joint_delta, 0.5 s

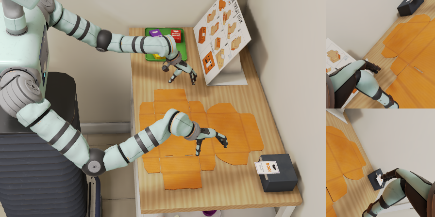R joints 42 31 -13 82 42 -76 26, 650 -281 1016, 27 -19 -95, 95 22 22, 81, tips 13 -10 103, 18 89 104, 3 90 105. L joints 49 14 -21 75 46 -100 61, 602 114 962, -9 0 -100, -100 0 9, 81, tips 13 10 103, 18 -89 104, 3 -90 105. Torso joints 330. Base. Camera 330 -1157 2190, 11 67 -73, 99 -9 6

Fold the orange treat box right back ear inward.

R492473545451619315652500t500500500i500500500m500500500 B500500500
